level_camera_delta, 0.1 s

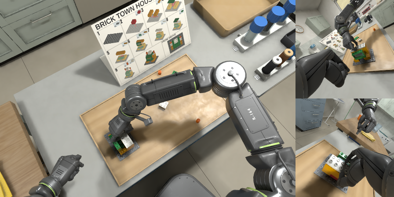R -88 807 172, 11 99 -12, -81 2 -58, 18, tips 14 18 91, 14 59 92, 6 38 53, -8 36 47, -19 35 43. L -222 757 62, 20 95 25, -37 31 -87, 0, tips 17 -36 68, 15 -37 103, 5 -37 62, -8 -34 55, -19 -32 50. Base. Camera 1733, 1 93 38, 100 -1 0

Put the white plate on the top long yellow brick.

R501490502500501500505t500497500i499505500m500500501r500500500l500500501 L529502525500500500500t500499500i500498500m500500500r500500500l500500500 B500500500
